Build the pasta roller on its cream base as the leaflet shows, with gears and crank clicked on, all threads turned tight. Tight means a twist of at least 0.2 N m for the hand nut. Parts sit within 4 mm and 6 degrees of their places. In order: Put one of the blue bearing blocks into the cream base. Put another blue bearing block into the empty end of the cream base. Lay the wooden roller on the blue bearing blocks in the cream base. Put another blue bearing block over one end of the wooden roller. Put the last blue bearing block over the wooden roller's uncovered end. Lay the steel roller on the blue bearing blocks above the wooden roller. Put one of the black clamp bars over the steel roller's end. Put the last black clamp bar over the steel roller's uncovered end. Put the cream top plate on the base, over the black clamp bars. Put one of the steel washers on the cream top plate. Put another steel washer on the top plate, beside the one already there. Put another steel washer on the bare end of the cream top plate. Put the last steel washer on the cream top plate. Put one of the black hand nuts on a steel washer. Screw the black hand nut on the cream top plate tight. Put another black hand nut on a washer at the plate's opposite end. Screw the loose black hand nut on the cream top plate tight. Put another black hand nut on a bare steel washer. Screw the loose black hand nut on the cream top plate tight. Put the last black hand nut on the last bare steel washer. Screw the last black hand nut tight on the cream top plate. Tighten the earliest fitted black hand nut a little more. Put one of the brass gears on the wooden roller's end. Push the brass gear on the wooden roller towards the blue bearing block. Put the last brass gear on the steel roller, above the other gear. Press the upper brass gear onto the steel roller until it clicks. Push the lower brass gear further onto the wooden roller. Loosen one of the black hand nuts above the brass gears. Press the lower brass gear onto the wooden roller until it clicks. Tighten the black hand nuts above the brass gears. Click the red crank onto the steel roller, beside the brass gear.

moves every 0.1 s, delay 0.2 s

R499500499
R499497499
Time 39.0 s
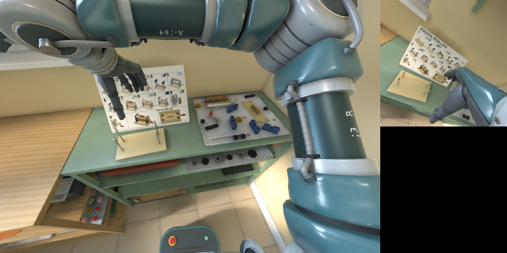C549 R455555318499600500493500600096t515488623i521606624m504606625r487607622l472604602e539514307 E497548

R499491499e500492500
R500483498e500483500
R500476498e500478500
R499474499e500478500
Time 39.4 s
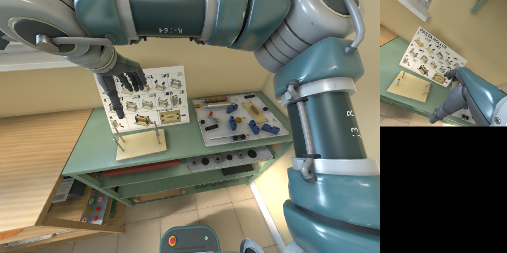C549 R455554318499600499493501600096t515488623i521606624m504606625r487607622l472604602e539515306 E497548

R499476499e500478500
R499478499e500479500
R499480499e500480500
R499480499e500481501
